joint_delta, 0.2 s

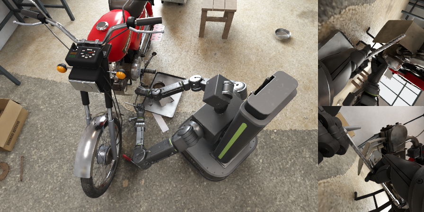R joints 63 -6 -84 59 -11 -41 66, 649 185 235, 62 11 -78, 64 51 58, 0, tips 10 44 99, 18 22 94, 5 39 51, -9 36 47, -18 35 42. L joints 35 62 -67 98 55 23 170, 561 217 270, 52 -63 58, -61 21 77, 0, tips 46 -84 66, 19 -38 46, 4 -37 44, -10 -36 39, -24 -37 41. Torso joints 37. Base. Camera -158 516 1551, 40 -26 -88, -65 -76 -7

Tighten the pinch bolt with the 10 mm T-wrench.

R501503501500503507499500t509528480i506480477m500499502r500500500l500500500 L505499496499496499507500t500500500i500498500m500497500r500498499l499499500 B500500500
